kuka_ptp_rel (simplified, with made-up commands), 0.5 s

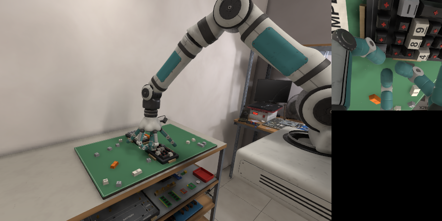R joints -21 41 98 9 45 -123, 561 217 37, -9 8 -99, -73 67 12, 21, tips 0 -17 130, 112 -37 130, 11 16 133, -11 15 133, -110 -36 132. Torso joints 698. Base. Camera -27 583 415, 76 -58 -27, -60 -80 4

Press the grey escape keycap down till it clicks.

PTP_REL {A1 0.07, A2 -0.95, A3 -0.03, A4 -0.17, A5 1.00, A6 0.16}
GRIP(23.7)
SET_thumb({thumb_x 0.0, thumb_y -2.7, thumb_z 2.8})
SET_little({little_x -1.2, little_y -0.1, little_z -1.0})
